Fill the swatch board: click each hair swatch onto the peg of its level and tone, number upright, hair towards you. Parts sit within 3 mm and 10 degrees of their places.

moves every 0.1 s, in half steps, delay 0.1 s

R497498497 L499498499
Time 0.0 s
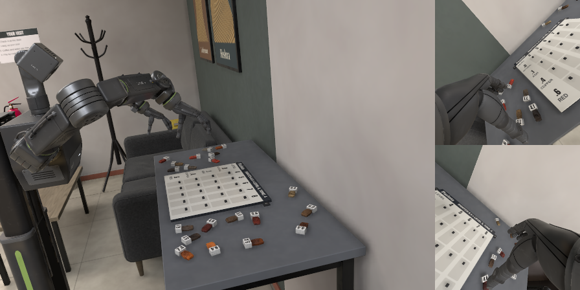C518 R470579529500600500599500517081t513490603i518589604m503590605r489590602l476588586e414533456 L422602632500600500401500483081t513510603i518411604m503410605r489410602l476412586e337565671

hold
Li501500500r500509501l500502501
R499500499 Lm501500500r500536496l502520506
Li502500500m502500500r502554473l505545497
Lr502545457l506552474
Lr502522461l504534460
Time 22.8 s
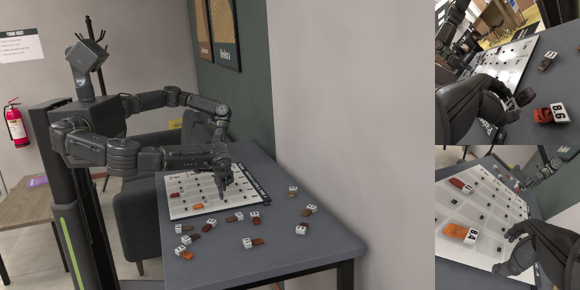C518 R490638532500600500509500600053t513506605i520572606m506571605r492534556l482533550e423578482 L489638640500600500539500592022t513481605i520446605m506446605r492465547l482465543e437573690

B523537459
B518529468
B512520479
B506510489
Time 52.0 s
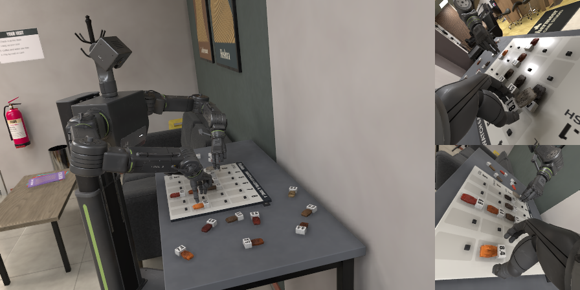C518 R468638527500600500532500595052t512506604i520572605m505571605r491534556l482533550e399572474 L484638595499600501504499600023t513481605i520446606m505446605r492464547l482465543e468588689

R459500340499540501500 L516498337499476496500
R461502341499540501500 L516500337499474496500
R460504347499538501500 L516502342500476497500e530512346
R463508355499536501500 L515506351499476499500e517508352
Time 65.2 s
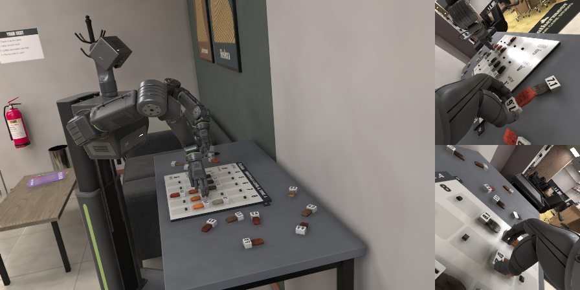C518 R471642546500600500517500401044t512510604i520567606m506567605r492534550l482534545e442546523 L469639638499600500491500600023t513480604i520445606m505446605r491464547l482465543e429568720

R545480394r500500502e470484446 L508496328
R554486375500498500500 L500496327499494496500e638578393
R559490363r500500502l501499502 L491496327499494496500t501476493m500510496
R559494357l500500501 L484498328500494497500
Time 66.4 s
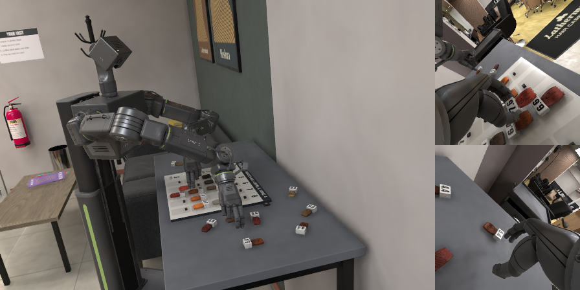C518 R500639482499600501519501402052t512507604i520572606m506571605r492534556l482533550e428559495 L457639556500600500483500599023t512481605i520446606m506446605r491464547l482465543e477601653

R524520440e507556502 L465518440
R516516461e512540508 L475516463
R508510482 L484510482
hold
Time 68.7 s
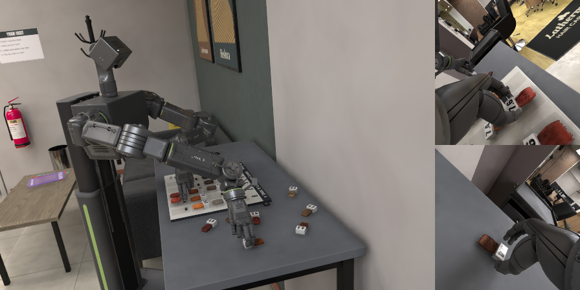C518 R505648471500600500520500402038t512514604i520565605m506564605r492534556l482533551e430572495 L451644545501600500482500598022t513480604i519445606m505446605r491464547l482465543e474606638

Ri500496500m500495500 L499518501
Rt500504500i500496500m500495500 L499522501
Ri500496500m500495500 L497526503
R499500501t500504500i500496500m500495500 L497532503
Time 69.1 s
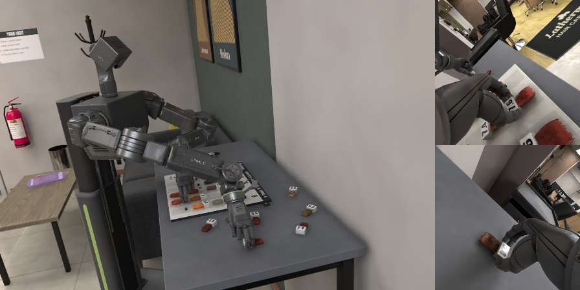C518 R504649471500600500520500402028t513518604i520560605m506558605r492534556l482533551e429574495 L452647545501600500482500598022t513480604i519445606m505446605r491464547l482465543e474607639

Rt500499500i500496500m499500500 L497538503501500501500
Ri500496500m500501500
R500498500t500507499i500498500m500496499l500500499
R500488500t502520495i499494498m500490496r500500498l500500498 L498524504
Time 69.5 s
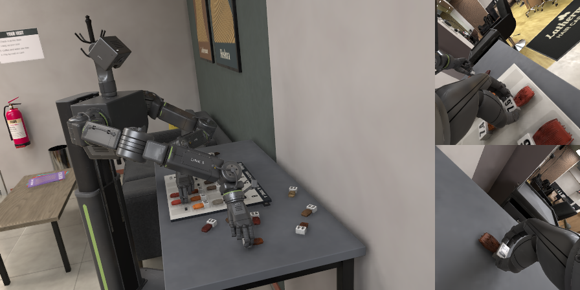C518 R504649471500600500520500402027t512517605i520556605m505557606r492534556l482533551e430574495 L451648545501600499482501598022t513481604i518446605m505447604r491464547l482465543e473608639

R500476500t503531489i498489496m499485494l501500498 L498514504
R499460499t503531488i498486495m499485493r500500497l501500498 L498506504
R500450500i498485495m499484493l501500498 L498498504
R499446501r500500498 L498496504
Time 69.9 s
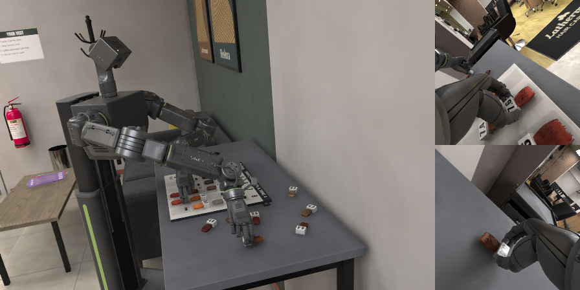C518 R504646471500600500520500402022t513521604i519556605m505555605r492534554l482533548e429573494 L452647545500600500482500598022t513481604i518446605m505447604r491464547l482465543e473608639

R499454501r500500498l500500498 L498494504
R497468503r500500498l500500498 Lt503469488m499514494
hold
R498492504r499500498l500500498
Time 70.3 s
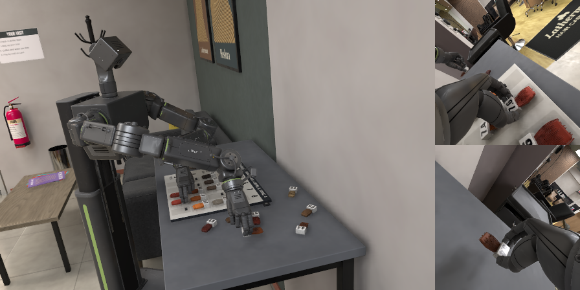C518 R504639471500600500520500402022t513521604i519556605m505555605r492534551l482533546e427569493 L452647545500600500482500598022t513480604i519445605m505446605r491464547l482465543e474608639

hold
hold
Rr500501498l500501499
R495498510499496499500t502527490i499486496m500485494 Lt501484496i500509498m501508497
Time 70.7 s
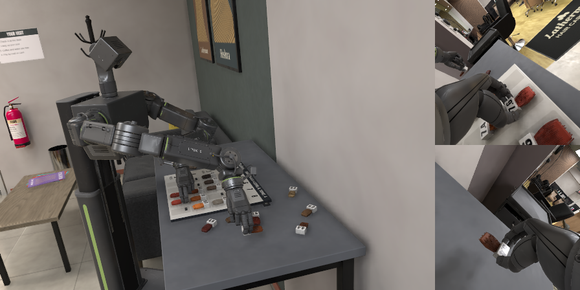C518 R504638471500600500520500402022t513521604i519556605m505555605r491534549l482533544e427568492 L452647545500600500482500598022t513480604i518445605m504446605r491464547l482465543e474608639

R492498518499488499500t502526491i499487496m500486494l500501499 L497500503t500501500i500501500m500501500
R486498532500476500500t502524491i499488496r500501499l500501499e484484485 Li500499500m500499500
R479498549499462501500t502524492m499487494e475476479 Lt500501500i499498500m499498500
R473498565500448500500t502523493i498489497m499487495r500501499 L498494504t500501500i499498500m499498500
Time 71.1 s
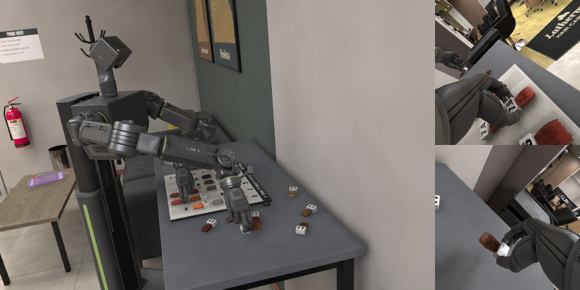C518 R503638474500600500528500404022t513521604i520556605m506555605r492535548l482535543e425567491 L451647545500600500482500598026t513483604i519444606m504444605r491464547l482465543e473608639

R468498581500436500500r500501499 L498482504t500502500i500497500m500498500
R465498592501426501500 L504470510t500506500i500491500m500491500r500502502l500500502
R462500597501422501500 L513464520500498500500t500511500i501487500m501486500r500502503l500501503
R460498599501420501500e455504468 L529464541500496500500t500509500r500502506l500502505
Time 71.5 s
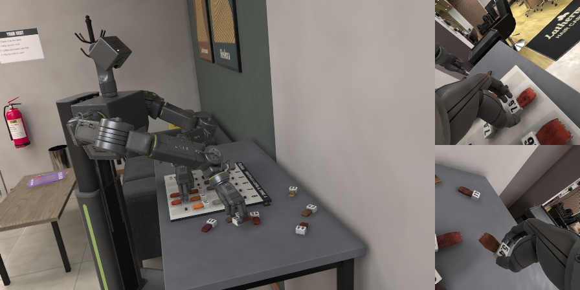C518 R498638487500600499561499421022t513520604i519556605m505555605r492536547l482535543e418563485 L452644546500600500482500598035t513486605i518438606m504439605r491465548l482465544e474607639

R461498600500420500500 L541468563500492500500i501493499m501493500
R461498600500420500500 L553476587500490500500l500500503e513472594
R461498600500420500500 L563482611500488500500m501499500r500500502l501500501e504470621
R461498600501420501500t501522493i499490497m500488496 L568488628500486500500r500500502l501500501e493466641
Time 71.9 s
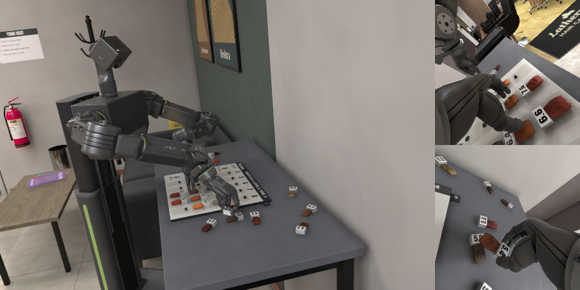C518 R492638503500600499590499456022t513520604i519556605m505555605r492536547l482535543e411563480 L459639556500600500478500598052t513493604i519428605m505429605r491466553l481467548e476603648

R461498600503420500500 L567494639500484500500l501500501
R461498600503420500500 L563496646500484500500l500500501
R460500599501420501500e499504499 L555500650501484499500r500500501l500500501
R462500597500420500500 L550500652501484499500t500499500
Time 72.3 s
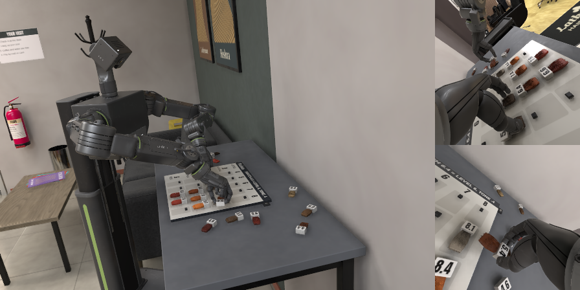C518 R486638520500600499600500501023t512520604i520556605m506555606r492536547l482535543e408562479 L470638579500600499469501595053t513494604i519428605m505429605r492466555l482467549e474598673

R462500597500420500500e511500506 L542500653503484500500
R463500599503418500500e522498512 L535500655501484501500
R463500599503418500500e530496518 L530498654501484501500
R464498597503420500500t503522493m498487494e534502520 L521498654500484500500
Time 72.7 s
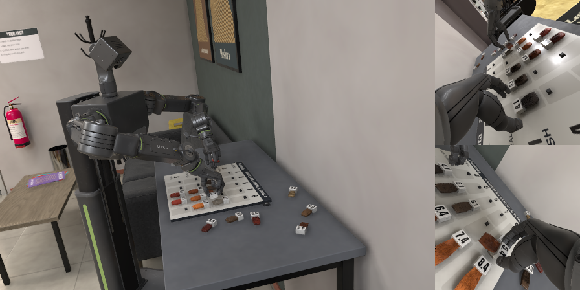C518 R480638536500600499589501546023t512520604i520556605m506555606r492536547l482535543e409562479 L478638605500600500461500592052t513493604i519428605m505429605r492466555l482467550e461589698

R463500596500420500500e541508525 L514500652500486500500
R462498597500420500500 L509498652501484499500
R462498597501420501500 L503498652501484499500
R463500599503420500500 L497500649503484500500e386428544
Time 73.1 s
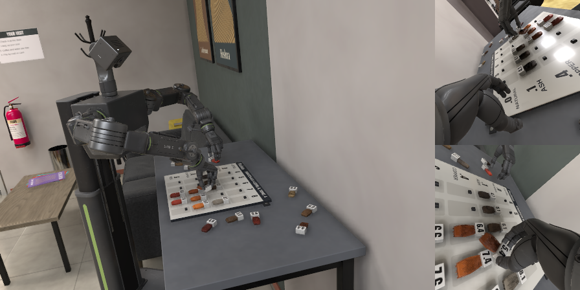C518 R474638552500600499559501581022t513520604i519556605m504555605r492536547l482535543e415562483 L481638630500600499453501588052t513493604i519428605m505429605r492466555l482467550e442575715

R463502599503420500500 L490500644501484501500e391430532
R462504594503422500500 L487504637500484500500e401436519
R463506590503426500500 L483506627500486500500e413446512
R467512579501434501500 L479512611501488499500e429462505
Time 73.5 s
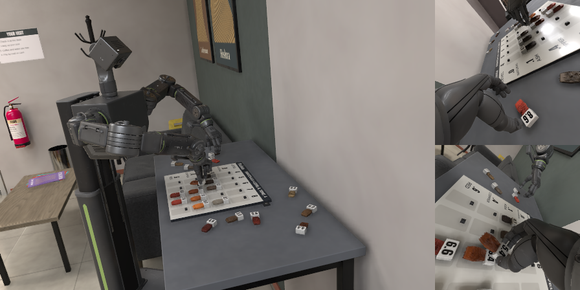C518 R468639568500600499517501599022t513520604i519556605m504555605r492536547l482535543e424567489 L479638655500600499445501583052t513493604i519428605m505429605r492466555l482467550e423563721

R473516565501444501500t500522493m500489495 L480516591501490499500
R479518549500458500500 L483518567501492499500
R484518533501472499500 L488518546501494501500
R489512518501484499500 L492514527
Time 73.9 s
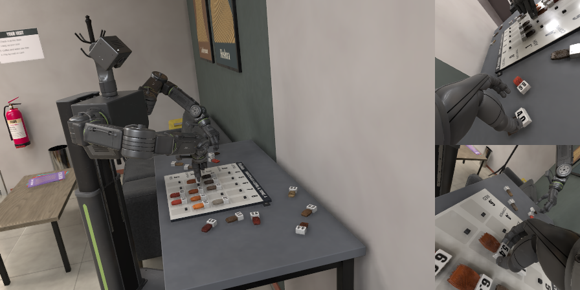C518 R464641579500600499486501599022t512520604i519556605m504555605r492536547l482535543e431573497 L477641669501600500440501580052t513493604i519428605m505429605r492466555l482467550e412557722

R494506508
hold
R497500500
hold
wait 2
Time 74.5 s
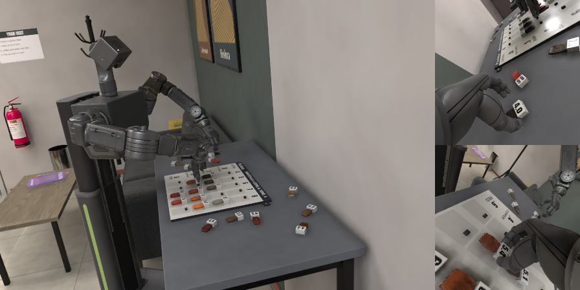C518 R463643581500600500481500598022t512520604i519556605m504555605r492536547l482535543e433575499 L476643672500600500439500580052t513493604i519428605m505429605r492466555l482467550e411557722

hold
R497500494500498500500 L496498496
hold
hold
L497498497
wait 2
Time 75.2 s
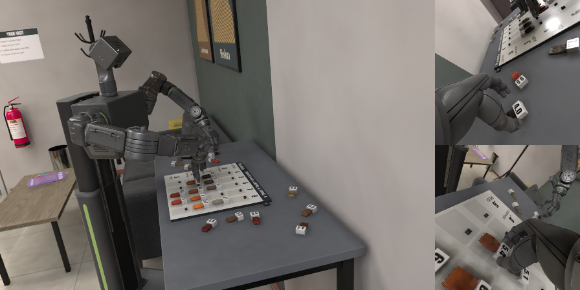C518 R463643581500600500480500598022t512520604i519556605m504555605r492536547l482535543e433576499 L476643672500600500439500580052t513493604i519428605m505429605r492466555l482467550e411557722

R497500497500498500500 L499508499t500499500i500502500m500501500
R497500497500494500500t503528489i499487495m500485493 L497518500t500495500i500505500m500505500
R497500497t503530488i499486495m500484493 L497526500i500505500
R497502497500494500500 L497528500t500495500i500505500m500505500
R497506497 L497526500t500496500i500505500m500505500
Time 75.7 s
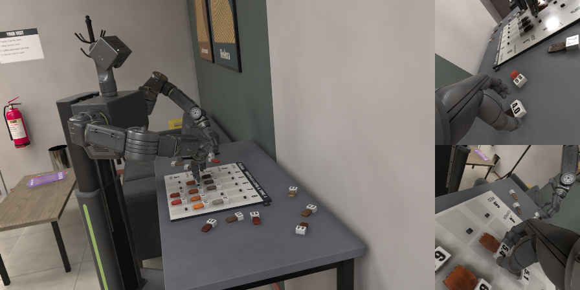C518 R463643580500600500478500598022t512520604i520555605m505555605r492536547l482535543e433576499 L476645671500600500440500580045t513490604i519432605m505432605r492466555l482467550e412558722

R496510498 L497520497t500496500i500505500m500505500
R497514500 Lt500496500i500505500m500505500
R497518500 Lt500496500i500504500m500505500
R499522499 L497500500t500496500i501504500m500506500
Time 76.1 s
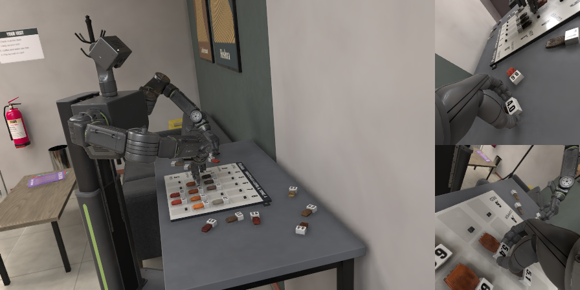C518 R463645580500600500477500597022t512521604i520555605m505555605r492536547l482535543e433577500 L476649671500600500439500580035t513485604i519438605m505438605r492466555l482467550e415559722

R497526497 Lt500496500i501504500m500506500
R496530498e503514506 Lt500496500i500504500m500506500
R496534498e503514506 Lt500498500i500504500m500503500
R497534497 Lt500501500i500504500m500500499
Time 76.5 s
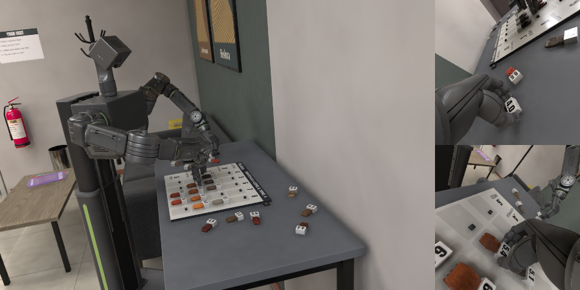C518 R463647581500600500477500597022t511520604i520554604m505554605r492536547l482535543e433579500 L476649672500600500439500580026t513482605i520442605m505444606r492466555l482467550e415559722

R496530496 L501498499t500498500i500501500m500502499
R497520494 L501488499t501486497i499504499m500507497r500500499l500500499
R497510494 L501476499t502474492i498509497m499513495r500500497l500500498
R497502494 L500460497t503467487i498514495m499516493l501500498
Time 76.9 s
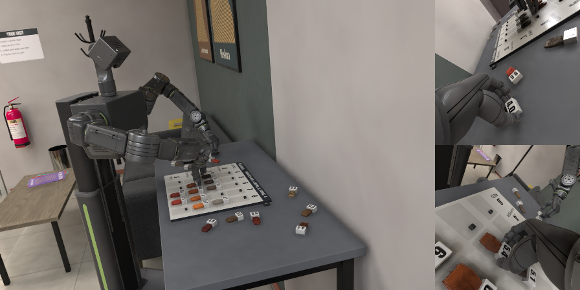C518 R463647581500600500477500597022t511519604i520553604m505553603r492536547l482535543e433579500 L476649672500600500439500580025t513482605i520444605m505445605r492466555l482467550e415559722

R497496494 L499448496l501499498
R496492496500500500500 L499446496i498515495m500517493r500500498l501499498
R496492496 L497454497t502470488r500500498
L497470497r500500498l500500498
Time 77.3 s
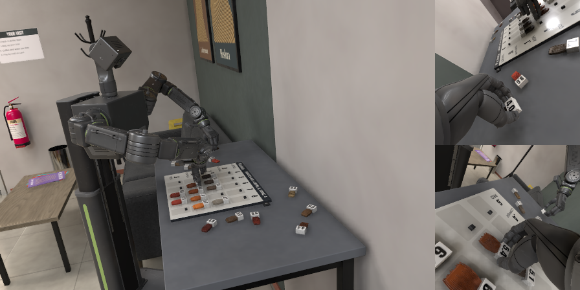C518 R463647581500600500477500597022t511520604i520554604m505554605r492536547l482535543e433578500 L476642672500600500439500579022t513479604i520444605m505445605r492466552l482466547e410557722

R497494497
Lm498517492r500500498l500500498
hold
hold
